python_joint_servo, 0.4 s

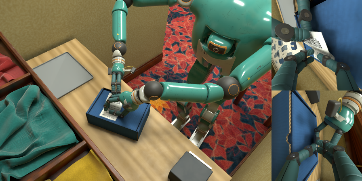R joints 56 78 -54 106 -6 -2 88, 609 -210 877, 73 61 -31, 31 11 94, 0, tips 0 -8 145, 12 6 146, -12 5 147. L joints 88 6 -35 49 51 -53 -35, 676 -187 858, 41 -61 -68, -4 73 -68, 7, tips 0 10 143, 12 -14 146, -12 -14 147. Torso joints 418. Base. Camera 1038 239 1669, -49 -40 -77, -65 76 2
right.servo_j([0.984, 1.358, -0.942, 1.849, -0.098, -0.042, 1.532])
right.gripper.move(0.000)
right.move_thumb(0.000, -0.008, 0.145)
right.move_index(0.012, 0.006, 0.146)
right.move_middle(-0.012, 0.005, 0.147)
left.servo_j([1.544, 0.096, -0.614, 0.847, 0.892, -0.924, -0.603])
left.gripper.move(0.007)
left.move_thumb(0.000, 0.010, 0.143)
left.move_index(0.012, -0.014, 0.146)
left.move_middle(-0.012, -0.014, 0.147)
torso.move(0.418)
base.move(0.000, 0.000, 0.000)

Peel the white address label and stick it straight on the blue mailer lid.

right.servo_j([0.994, 1.358, -0.948, 1.841, -0.095, -0.036, 1.533])
right.move_thumb(0.000, 0.000, 0.142)
right.move_index(0.012, -0.001, 0.143)
right.move_middle(-0.012, -0.001, 0.144)
left.servo_j([1.544, 0.089, -0.615, 0.827, 0.896, -0.918, -0.612])
left.gripper.move(0.024)
left.move_thumb(0.000, 0.026, 0.148)
left.move_index(0.012, -0.015, 0.147)
